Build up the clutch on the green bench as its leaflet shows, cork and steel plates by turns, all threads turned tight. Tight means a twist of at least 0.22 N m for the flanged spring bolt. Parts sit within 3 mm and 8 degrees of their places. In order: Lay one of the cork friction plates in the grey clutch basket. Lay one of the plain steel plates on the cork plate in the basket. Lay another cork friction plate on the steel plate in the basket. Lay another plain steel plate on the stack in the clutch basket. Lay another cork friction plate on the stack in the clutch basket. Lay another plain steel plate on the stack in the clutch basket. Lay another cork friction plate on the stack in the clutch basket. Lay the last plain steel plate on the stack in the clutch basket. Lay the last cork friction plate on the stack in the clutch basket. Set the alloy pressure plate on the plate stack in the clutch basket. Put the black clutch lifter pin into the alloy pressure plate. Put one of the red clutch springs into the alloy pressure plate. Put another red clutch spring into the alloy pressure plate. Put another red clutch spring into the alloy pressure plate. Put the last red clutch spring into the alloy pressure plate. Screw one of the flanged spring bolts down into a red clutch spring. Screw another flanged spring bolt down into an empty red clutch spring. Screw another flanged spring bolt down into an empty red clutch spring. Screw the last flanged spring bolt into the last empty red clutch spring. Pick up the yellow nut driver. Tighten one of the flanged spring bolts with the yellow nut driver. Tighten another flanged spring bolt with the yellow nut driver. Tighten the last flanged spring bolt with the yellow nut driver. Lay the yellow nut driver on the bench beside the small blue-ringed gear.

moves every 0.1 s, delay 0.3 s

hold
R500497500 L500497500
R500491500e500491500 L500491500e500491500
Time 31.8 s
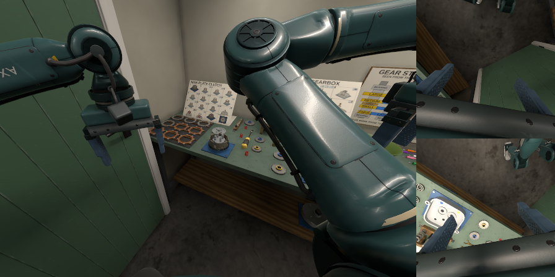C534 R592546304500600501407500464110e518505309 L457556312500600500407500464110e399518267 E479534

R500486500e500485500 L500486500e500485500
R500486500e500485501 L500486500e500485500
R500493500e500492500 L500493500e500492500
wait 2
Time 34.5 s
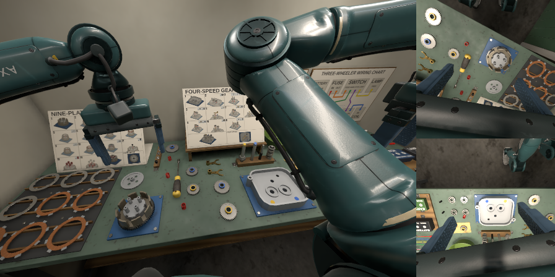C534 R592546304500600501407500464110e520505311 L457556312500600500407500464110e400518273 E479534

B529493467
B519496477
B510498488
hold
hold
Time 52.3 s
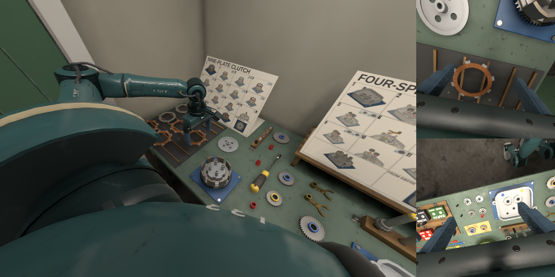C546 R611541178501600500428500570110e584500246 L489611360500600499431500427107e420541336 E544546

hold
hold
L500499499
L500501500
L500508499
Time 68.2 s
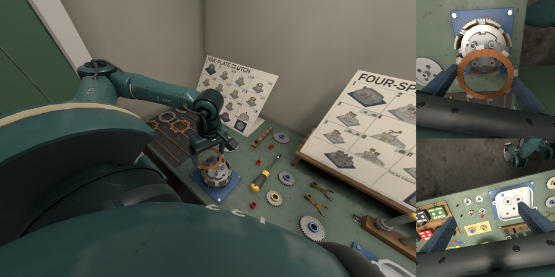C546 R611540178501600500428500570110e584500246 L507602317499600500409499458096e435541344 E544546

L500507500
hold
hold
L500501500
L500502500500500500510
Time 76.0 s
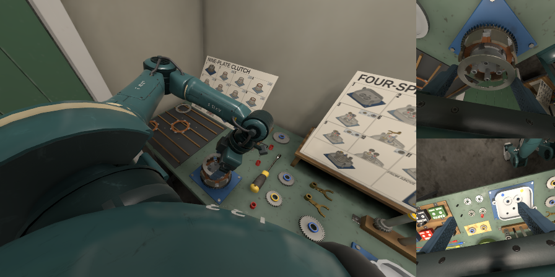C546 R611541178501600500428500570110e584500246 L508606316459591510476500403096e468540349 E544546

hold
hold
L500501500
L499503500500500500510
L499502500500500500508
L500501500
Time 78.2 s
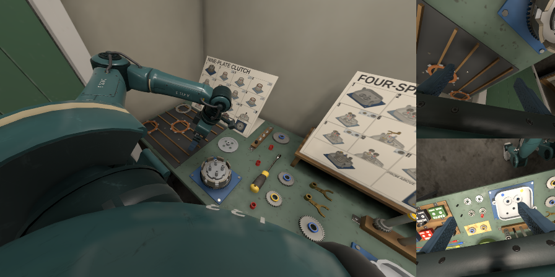C546 R611541178501600500428500569110e584500246 L486604352461591515465500406107e433537343 E544546

L474512545501514500500
L474512544501514500500
L475512542500513500500
L479510535500511500500
L485507527500509500500
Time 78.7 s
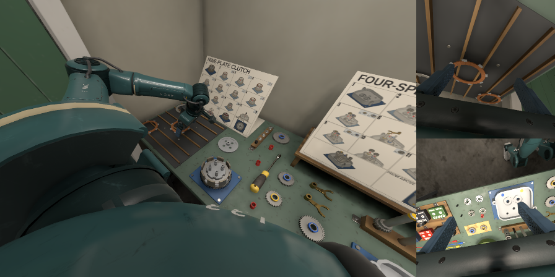C546 R611541178501600500428500569110e584500246 L471611375465591524443500418107e423539337 E544546

L492503514
L498501505
L501500500501500500500
hold
hold
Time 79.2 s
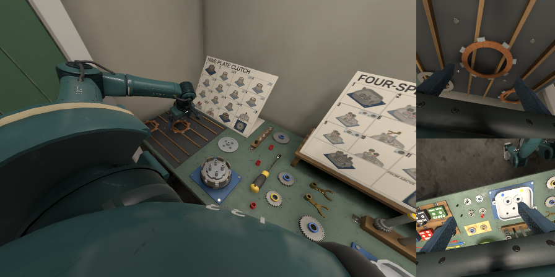C546 R611541178501600500428500570110e584500246 L463615389469591529431500428107e420540336 E544546

hold
hold
L500510500
L500519500
L500520499
L500515499500500500484
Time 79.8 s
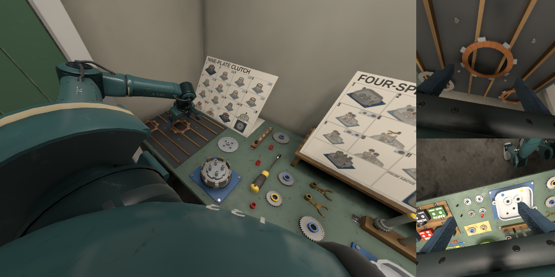C546 R611541178501600500428500569110e584500246 L463615389469590529431500427107e421540336 E544546

L501508500
L500503500
hold
L500498499
L502483497500500500492
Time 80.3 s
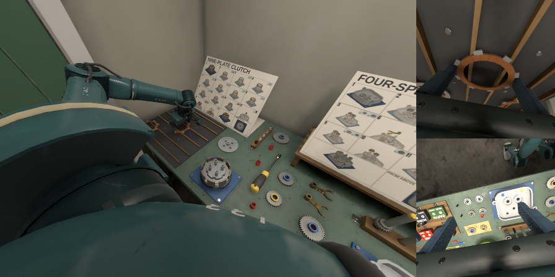C546 R611541178501600500428500569110e584500246 L463623389469590530431500428097e423541338 E544546

L505468493
L514465479
L522472465
L528481456
L529487453e510495507
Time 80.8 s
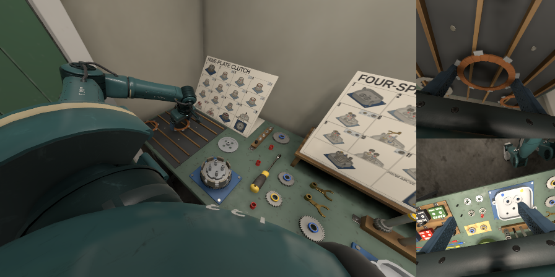C546 R611541178501600500428500570110e584500246 L466613385470591529431500428096e420540336 E544546

Re500498501 L530488452e516494510
L531489452e520496513
L530489452499499500500e525497514
Re499499500 L530489452499498500500e531495515
L530491451499495500500e540496516
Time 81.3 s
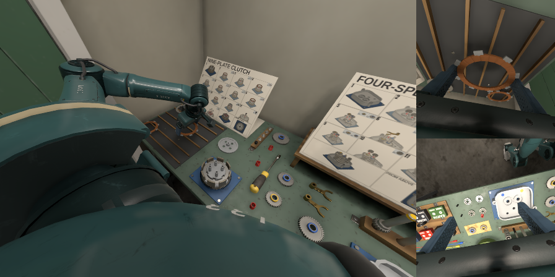C546 R611542178501600500428500569110e584501247 L480606363469590530431501428096e426539339 E544546

L530494450499492500500e547498516
L529495450499486500500e552498514
L529498449500482500500e556498512
L529502450500480500500e560494507
L527506454499480500500e555497502
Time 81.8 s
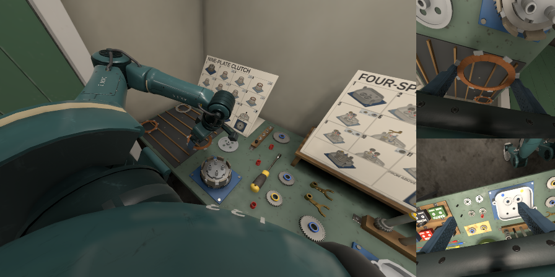C546 R611540178501600500428500570110e584499246 L495600337467590527438500422096e447535347 E544546

L518514469499486500500e536506500
L508521486499493499500e517512499
L502516497
L500507500
hold
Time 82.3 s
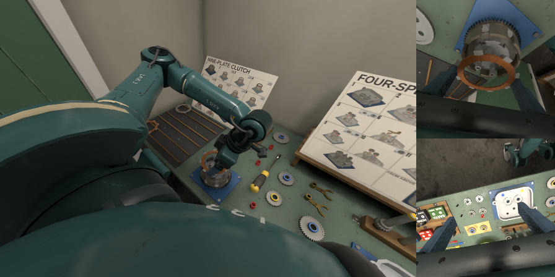C546 R611541178501600500428500569110e584500247 L507604316460590516463500407096e469537349 E544546

hold
L500501500
L501503500500500500510
L501503500500500500508
hold
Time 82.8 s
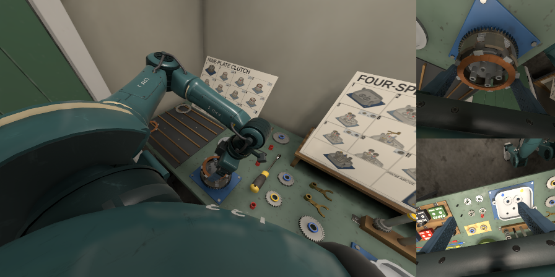C546 R611541178501600500428500569110e584500246 L508607316461591515464500407096e469538349 E544546

hold
hold
hold
L498487506500500500503
L494476515
L488481530
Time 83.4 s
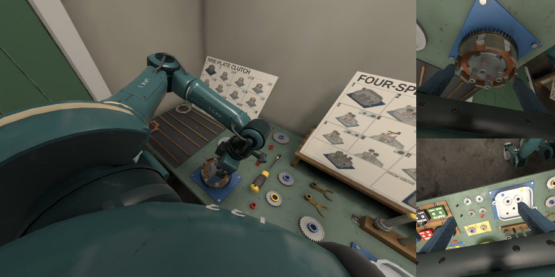C546 R611541178501600500428500570110e584500246 L508608316461591515464500407104e470538349 E544546

L483493543
L480500550501501501500
L479502551501502501500
L479503550500504500500
L479504550500506500500
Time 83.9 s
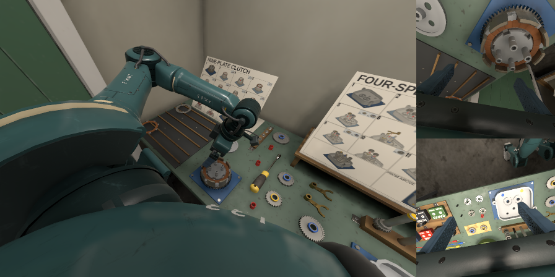C546 R611541178501600500428500570110e584500246 L500601335461591515463500407107e454535348 E544546

L480506551501508500500e475499493
L481508551501509500500e481500494
L481508551501510500500e483501494
L480508551500511500500
L481508551500511500500
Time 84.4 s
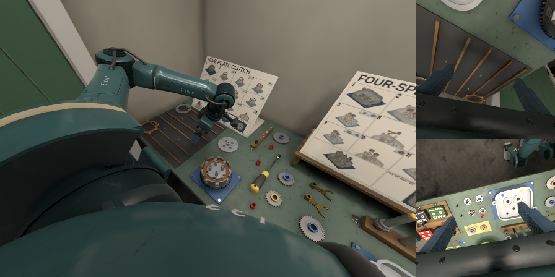C546 R611541178501600500428500570110e584500246 L489604362463591520452500412107e439535345 E544546

L481508550500511500500
L481508550501510500500
L481508550501510500500
L481508551501511500500
L482508551500511500500
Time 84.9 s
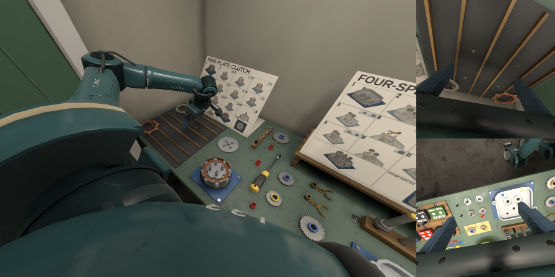C546 R611541178501600500428500570110e584500246 L480608386467591526438499421107e433537343 E544546

L482508551500510500500
L483508550500510499500e513502506
L482509550501511499500e517502507
L483508549501511500500e522507507
L486507541501509500500
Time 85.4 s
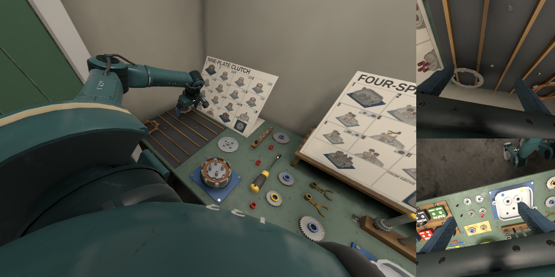C546 R611541178501600500428500569110e584500246 L468613415473591532424499435107e436538344 E544546

L491505530500506500500
L496503517
L500501506
L501500500501501499500
hold
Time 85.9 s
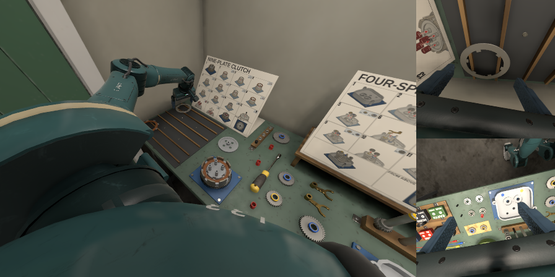C546 R611541178501600500428500570110e584500246 L462615431476591535417499444107e447542347 E544546

L500500500500500500500
hold
hold
L501510500
L502519500
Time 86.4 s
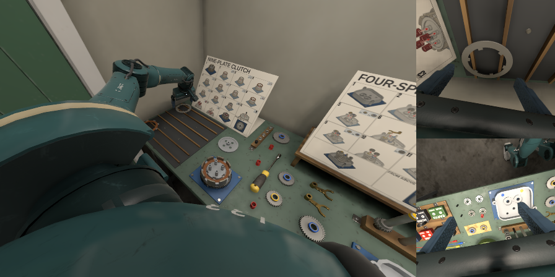C546 R611541178501600500428500570110e584500246 L462615432477591535417500445107e446542347 E544546

L502521500
L501515499500500500484
L500508499
hold
hold
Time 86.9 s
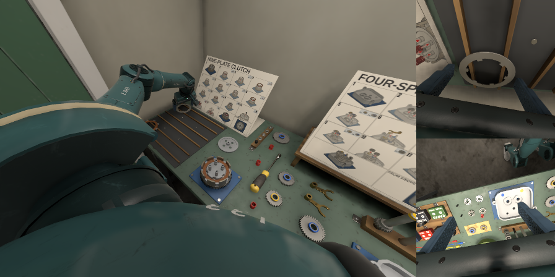C546 R611541178501600500428500569110e584500246 L463622431476591535417500445097e449546347 E544546

L500498500
L501484498500500500492
L503469493
L509467477
L515475462
L519485453
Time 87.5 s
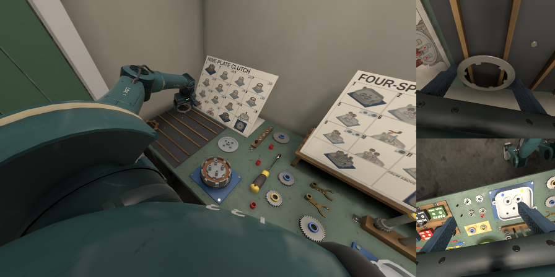C546 R611541178501600500428500570110e584500246 L464616430476590535417500445096e446542347 E544546

L520491450
L521493448
L521493448
L521494449e491496495
L521494449e494496497
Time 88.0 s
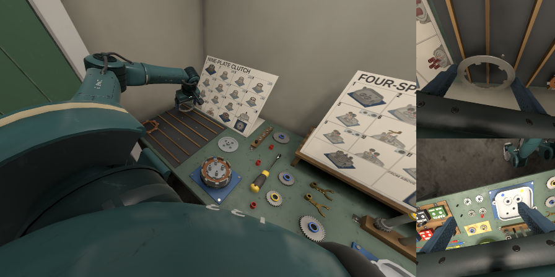C546 R611541178501600500428500570110e584500246 L472608409476590536416500445096e430537342 E544546

L521494448e496497498
L521494448e500497500
L521494448
L521494448
L521494449
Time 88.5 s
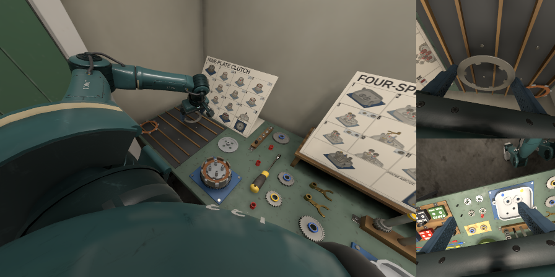C546 R611541178501600500428500569110e584500246 L483605382477590536416500445096e427536340 E544546

L522494449499499500500
L521495448499495500500
L520495448499490500500
L519497448499483500500e544496512
L518498449500476500500e548496511
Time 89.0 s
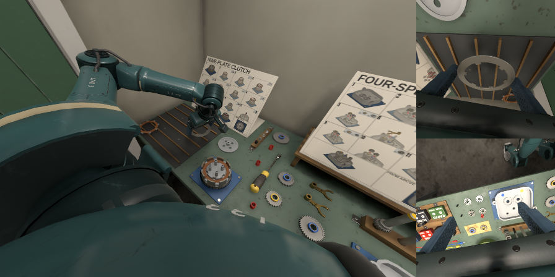C546 R611541178501600500428500569110e584500246 L494601356476590535417500444096e436535344 E544546

L516499452500471500500e546498508
L515500455500469500500
L515503458499468500500
L514506462499471500500
L509514475500481500500
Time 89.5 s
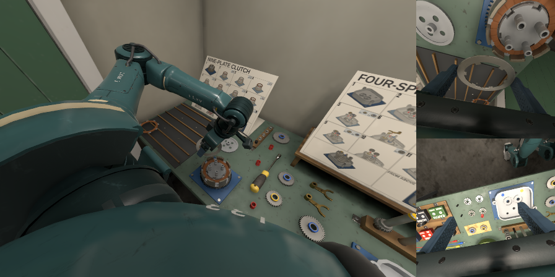C546 R611541178501600500428500569110e584500246 L504600327463590522449500414096e459534349 E544546

L503521489500491500500
L500516497
hold
hold
hold
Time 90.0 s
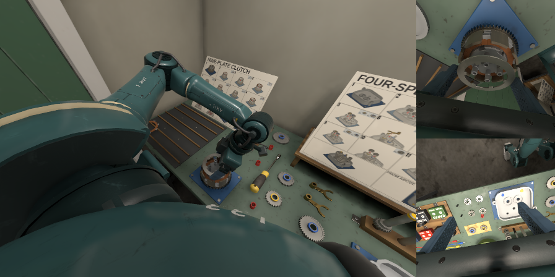C546 R611541178501600500428500569110e584500246 L508607316458590510477500403096e469539349 E544546

L501501500
L501502500500500500510
L501502500500500500508
hold
hold
hold
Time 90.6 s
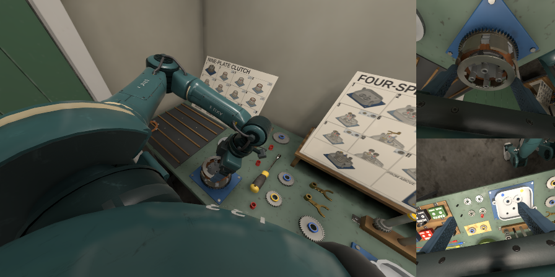C546 R611541178501600500428500570110e584500246 L508608316459590510477500403101e469539349 E544546

hold
L495487504500501500503
L488476510
L475481521
L463493530
L457500534
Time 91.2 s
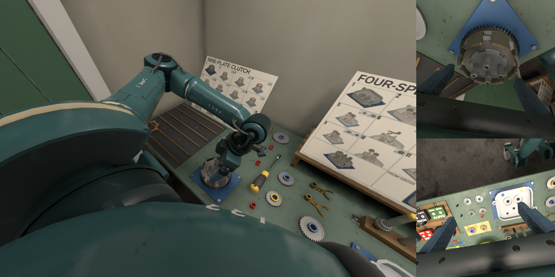C546 R611541178501600500428500570110e584500247 L505602319459591510476500403107e465537349 E544546

L457502534500501500500
L458504534501504500500
L458505535501506500500
L458507535500508500500
L458508535500509501500
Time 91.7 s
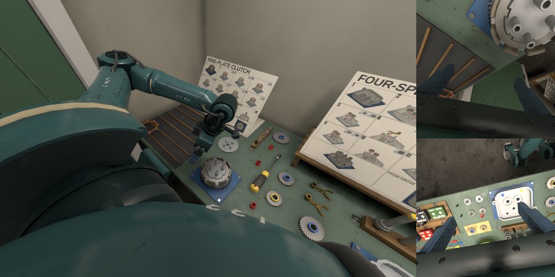C546 R611541178501600500428500569110e584500246 L483602336460591512472500404107e435537344 E544546

L458509535501509501500
L458509535501510500500
L459508535500510500500
L459508535500510500500
L459509535500510500500e478505474
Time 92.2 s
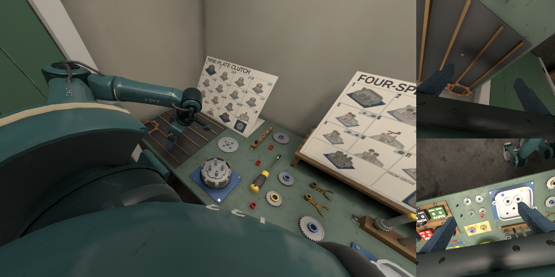C546 R611541178501600500428500570110e584500246 L460607355462591518457500410107e412539330 E544546

L459509535501510500500e481505476
L459508535501510500500e485504480
L459508535500510501500e489501485
L459509534500510501500e492502488
L460508533500509500500e494501491
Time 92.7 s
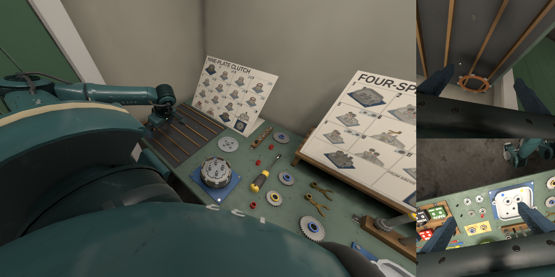C546 R611541178501600500428500570110e584500246 L439611373466591524442500418107e401541317 E544546

L467507528501508500500e496500494
L475505521501506500500e499501498
L487503512500504500500
hold
hold
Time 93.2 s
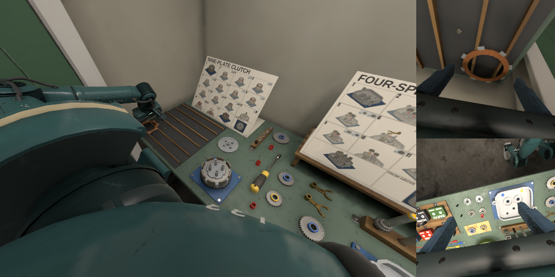C546 R611541178501600500428500570110e584500246 L422615387469591529432500427107e398542313 E544546

hold
hold
L500509500
L500518500
L500520500
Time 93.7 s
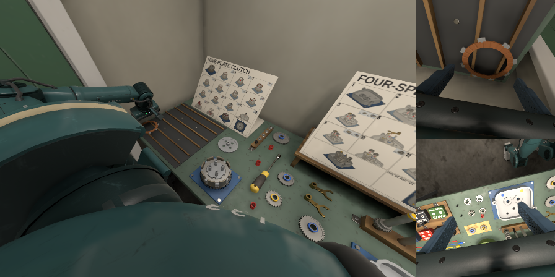C546 R611541178501600500428500570110e584500246 L421615388470591529431500428107e398542313 E544546

L500515500
L500509500
hold
L500500500
L500499499500500500484
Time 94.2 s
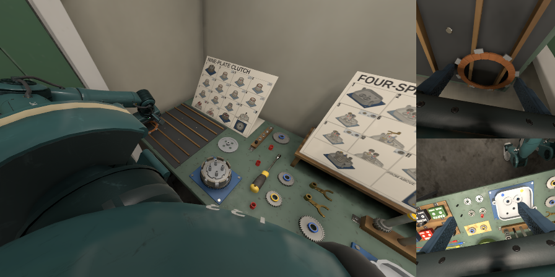C546 R611541178501600500428500569110e584500246 L421623388469591529431500428107e400541316 E544546

hold
L500500500
hold
L500498500
L502484499500500500492
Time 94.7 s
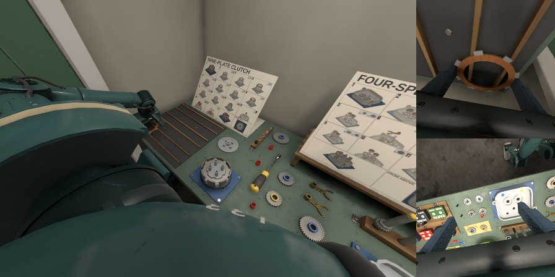C546 R611541178501600500428500570110e584500246 L421623388469591529431500428096e400541316 E544546

L507470496
L518468485
L530475475e496503493
L538484469e499504498
L541490468
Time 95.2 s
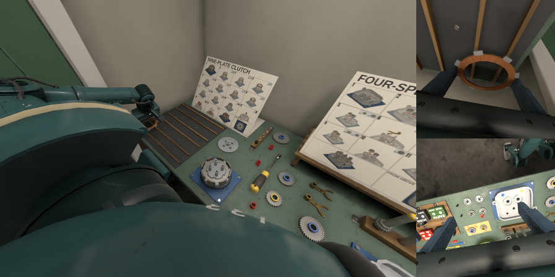C546 R611541178501600500428500570110e584500247 L425613385470591529431500428096e398541313 E544546

L541493467
L541493466
L542494466
L542494466
L542493466
